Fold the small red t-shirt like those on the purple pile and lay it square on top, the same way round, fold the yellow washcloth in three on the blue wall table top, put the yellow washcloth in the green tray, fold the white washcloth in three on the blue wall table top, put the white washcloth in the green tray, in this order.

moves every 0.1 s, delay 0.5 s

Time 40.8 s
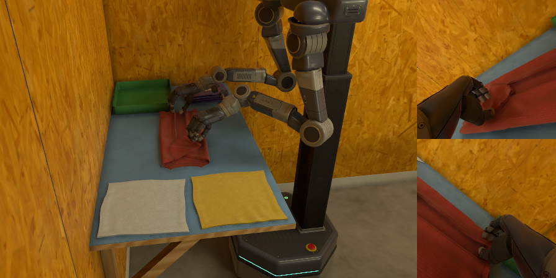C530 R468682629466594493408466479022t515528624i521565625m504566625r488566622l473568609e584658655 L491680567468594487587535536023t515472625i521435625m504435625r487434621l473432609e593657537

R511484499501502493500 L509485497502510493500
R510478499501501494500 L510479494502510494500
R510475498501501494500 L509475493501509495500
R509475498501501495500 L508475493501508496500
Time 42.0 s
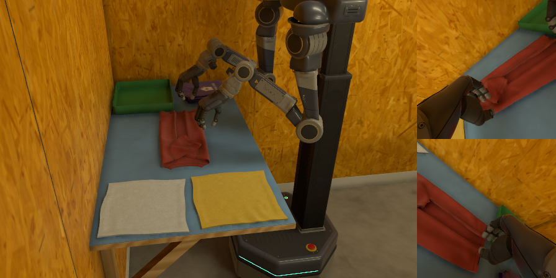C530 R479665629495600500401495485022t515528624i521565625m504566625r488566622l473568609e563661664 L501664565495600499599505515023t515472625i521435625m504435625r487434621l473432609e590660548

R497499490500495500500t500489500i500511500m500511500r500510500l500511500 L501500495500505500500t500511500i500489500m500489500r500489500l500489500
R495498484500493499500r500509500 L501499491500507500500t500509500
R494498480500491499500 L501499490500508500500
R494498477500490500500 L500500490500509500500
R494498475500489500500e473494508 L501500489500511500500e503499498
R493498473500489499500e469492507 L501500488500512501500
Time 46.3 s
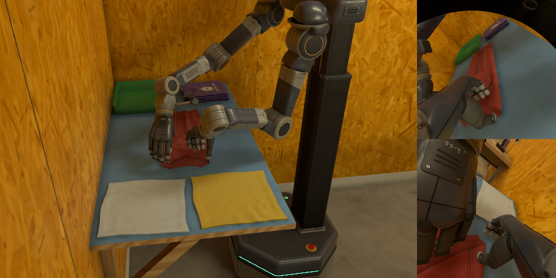C530 R466679534500600503489503401044t515517624i521576625m504577625r487577622l473579609e510620622 L497679539496600509540509409044t515483625i521424625m504424625r487423621l472422609e561658553

R502509501 L500510501
R501508502 L501508501
R501506502 L501506501
R501503501
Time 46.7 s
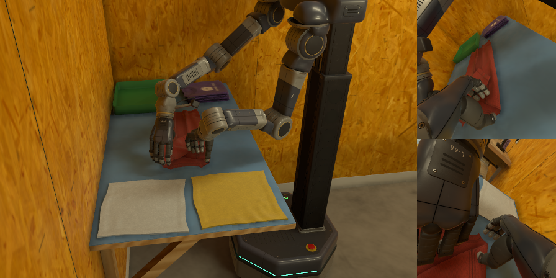C530 R466683534500600502489502401044t515517624i521576625m504577625r487577622l473579609e511621621 L496683539497600507540508409044t515483625i521424625m504424625r487423621l472422609e561658553

Rt501500500 L501502501
hold
hold
R501502502499500500500t501505500i500496500m500496500r500496500l500496500 L500503501498500499500t500495500i500504500m500504500r500504500l500505500
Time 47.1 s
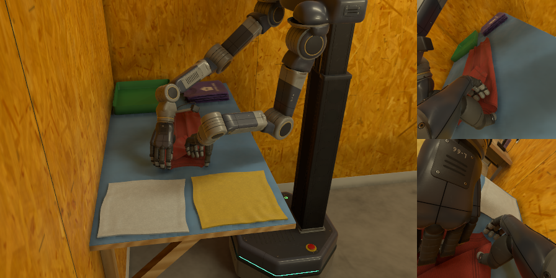C530 R466686534500600502489502401044t514517624i521576625m504577625r487577622l473579609e512621620 L496686539497600507540507409044t515483625i521424625m504424625r487423621l472422609e562658553

Ri500495500m500495500r500495500 L500503501496500498500t500494500m500505500r500505500l500506500
Rt500505500i500495500m500495500r500495500l500496500 Li500504500m500505500r500505500l500506500
Rt500505500i500495500m500495500r500495500l500495500 Lt500495500i500504500m500505500r500505500l500505500
Ri500495500m500495500r500495500 Lt500495500i500504500m500505500r500505500l500505500
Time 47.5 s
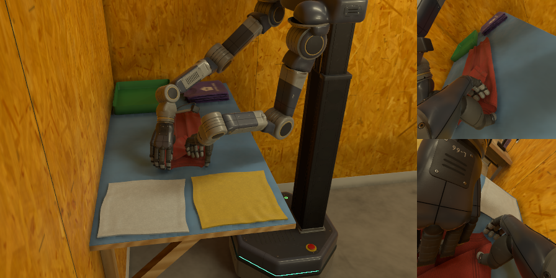C530 R466686534500600502489502401044t515517624i521576625m504576625r487577622l473579609e512621620 L496686539497600506540506409044t515482624i521424625m504424625r487423621l472422609e562658553

Rt500505500i500495500m500495500r500495500l500495500 Li500504500m500505500r500505500l500505500
R501502501499500500500t500505500i500495500m500495500r500495500l500495500 Lt500495500i500504500m500505500r500505500l500505500
Rt500506500i500495500m500495500r500495500l500495500 Lt500495500i500504500m500505500r500505500l500505500
Rt500506500i500495500m500495500r500495500l500495500 Lt500495500i500505500m500505500r500505500l500505500
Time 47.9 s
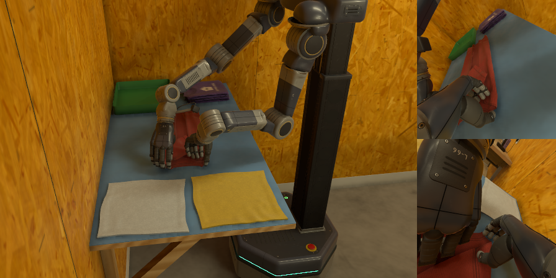C530 R466686534500600501489501401035t515520624i521569625m504570625r488570622l473572609e512621620 L496686539498600503540504408033t515476625i521428625m504429625r487430621l472430609e562658553

Rt500507500i500495500m500495500r500495500l500495500 Lt500495500m500505500r500505500l500505500
Rt500507500i500495500m500495500r500495500l500495500 Lt500495500i500505500m500505500r500505500l500505500
Rt500508499i500494500m500495500r500495500l500495500 Lt500494500i500505500m500505500r500505500l500505500
Rt500509499i500494500m500495500r500494500l500495500 Lt500494500i500505500m500505500r500505500l500505500
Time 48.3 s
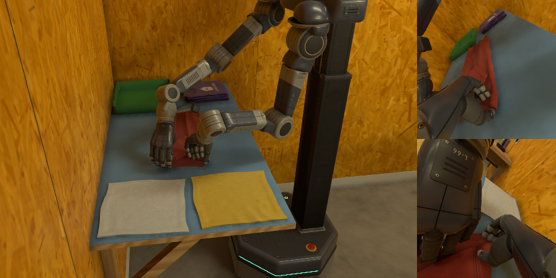C530 R466686534500600501489501401027t515522625i521564625m504564625r488564622l472567609e512621620 L496686539498600503540504408025t515471625i521431625m504433625r487436622l472435609e562658553

R501503501t500508499i500494500m500494500r500494500l500494500 Lt500494500i500506500m500505500r500505500l501505500
Rt500502499i500493499m500494499r500494500l500494500 Lt500493500i500506500m500505500r500505500l501505500
Ri500492498m500494499r500494500l500494500 Lt500492500i500507500m500506500r500505500l500505500
Rm500495500r500495500l501494500 Lt500492499i500503499m500506500r500505500l500504500
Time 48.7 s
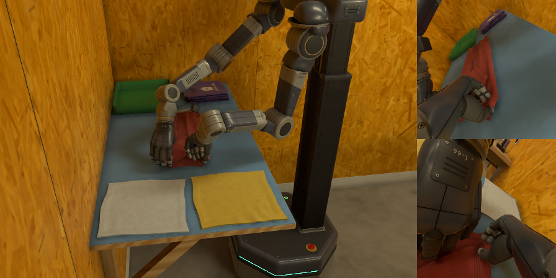C530 R466686534500600501489501401016t515527625i521557626m504558626r487558622l472561609e512621620 L496686539498600503540504408015t515466625i521435626m504437625r487442622l472442609e562658553

Rt500503500i499497499m500498500 Lt501493499m500506500r500504500l500503500
Rt501515497i499494498m500499499 Lt501493498i500503499m500502499r500501500l500501500
Rt503527491i498488495m501495497 Lt502482494i499511497m500504497r500498500l500497500
Rt504534485i498482491m501492495 Lt504470488i499517495m501507496
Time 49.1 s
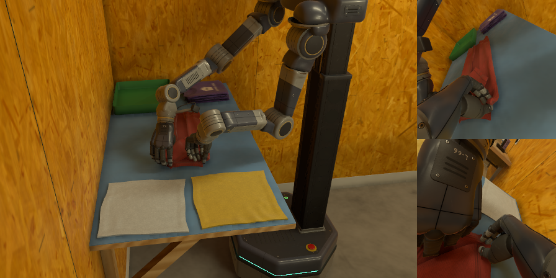C530 R466686534500600501489501401007t515529624i522551626m504551625r487550622l472553609e512621620 L496686539498600503540504408005t514460626i521439627m504442626r487449622l472448609e562658553

Rm501492496 Lt505462481i498521491m501510495
Rt504528487 Lt505463482
hold
Rt504528487m500492496 Li503521492
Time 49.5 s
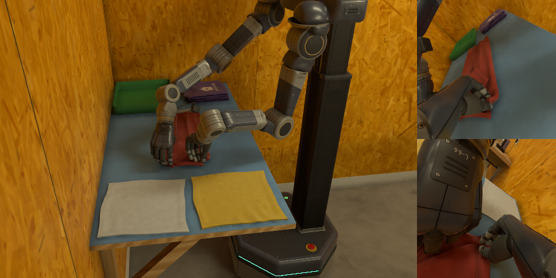C530 R466686534500600501489501401000t515536623i521549625m504548624r487547622l473549609e512621620 L496686539498600503540504408000t514457625i521440626m504443626r487451622l472450609e562658553

R501501502i498481491 L501502501
R500496504m500491496 L501498503499500499500
R500491506t504528487 L502493505498501499500
R501486507499499500500t504528487m502491496 L501487506498501499500
